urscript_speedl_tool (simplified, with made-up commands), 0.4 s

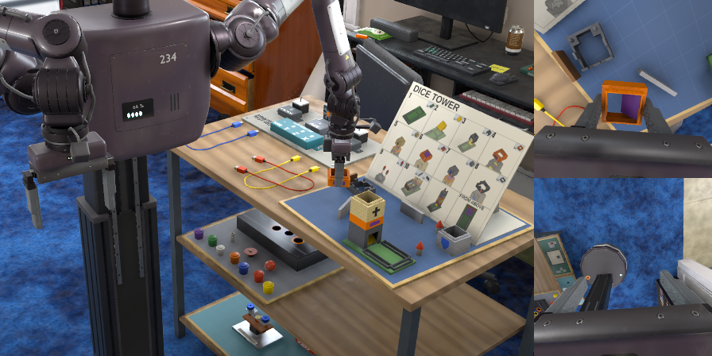R -297 650 1081, 0 100 0, -85 0 -53, 110. L 211 976 1822, 0 100 -1, -5 -1 -100, 57. Base. Camera 1861, 1 48 88, 100 -2 0

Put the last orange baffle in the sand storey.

right: speedl(in_tool([0.000, -0.001, 0.000, 0.00, 0.00, 0.00]), a=5)
right: rq_move(0)
left: speedl(in_tool([0.073, 0.067, -0.108, -0.05, -0.02, 1.27]), a=5)
left: rq_move(129)
set_base([0.000, 0.000, 0.000])
